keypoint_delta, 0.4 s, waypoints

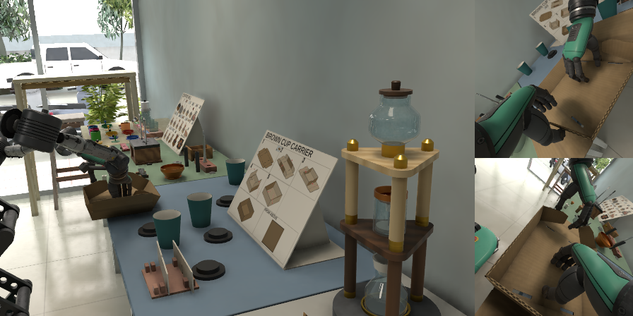R -430 540 1483, 0 100 0, -26 0 97, 48, tips 16 15 124, 21 78 125, 4 78 125, -13 78 122, -27 80 109. L -508 500 1628, 14 99 -2, -99 14 8, 48, tips 14 -14 125, 21 -78 125, 4 -77 125, -12 -78 121, -28 -80 109. Base. Camera 557, -1 25 97, 100 4 0

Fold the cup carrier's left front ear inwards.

R499515499499500502501501493t497504500i500503501m500504501r500500500l500500500 L502501428506501495497501516t501497500i500500500m500500500r500500500l500500500 B500500500
